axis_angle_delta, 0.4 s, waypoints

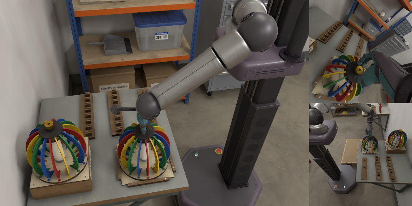R 482 197 209, 0 0 -100, -14 -99 0, 35, tips 15 22 124, 24 72 125, 6 72 125, -10 40 63, -22 39 58. Base. Camera 593 923 991, -15 -72 -67, -98 19 1

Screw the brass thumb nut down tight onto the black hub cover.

position: -0.1 -0.1 0.0; rotation: -0.01 -0.01 1.00 53.0; gripper: 3.6; thumb: 0.0 0.0 0.0; index: 0.0 0.0 0.0; middle: 0.0 0.0 0.0; ring: 0.0 0.0 0.3; little: 0.1 0.0 0.2
base: 0.0 0.0 0.0
